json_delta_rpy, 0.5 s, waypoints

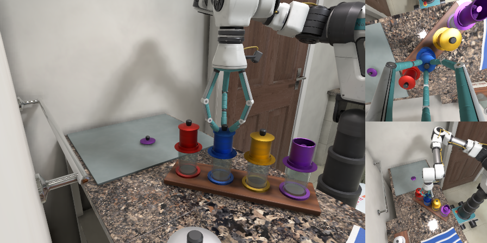R 523 -126 1085, 0 0 -100, 66 75 0, 28, tips 0 -19 200, 17 9 199, -19 11 199. Base. Camera 942 273 1310, -55 -76 -35, -81 58 1

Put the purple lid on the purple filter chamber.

{"arm": {"position": {"x": 3.1, "y": -17.0, "z": 35.1}, "thumb": {"thumb_x": 0.0, "thumb_y": -0.2, "thumb_z": 0.4}, "index": {"index_x": 0.4, "index_y": 1.1, "index_z": 0.7}, "middle": {"middle_x": 1.7, "middle_y": -0.6, "middle_z": 0.0}}}
